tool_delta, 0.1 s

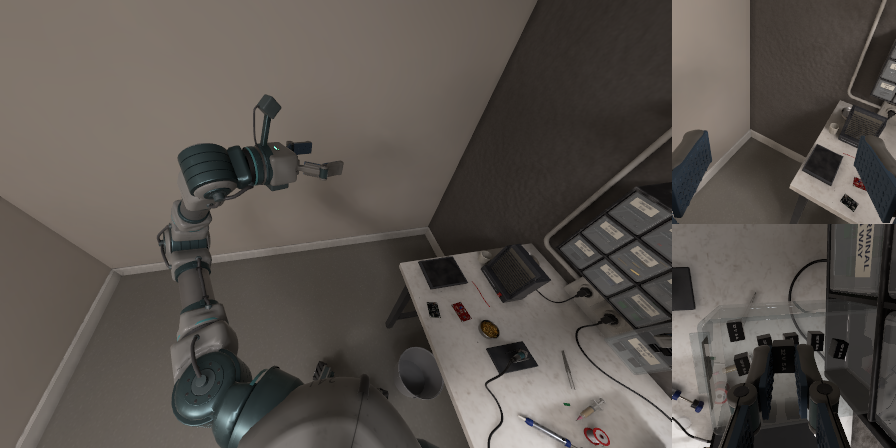R 814 600 138, 14 96 22, 97 -18 16, 15. L -23 262 405, 77 26 58, 61 -7 -79, 96. Base. Camera 906, 0 76 65, 100 0 0

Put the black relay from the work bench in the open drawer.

R503500531507499501497 L500500501500500500500 B500500500
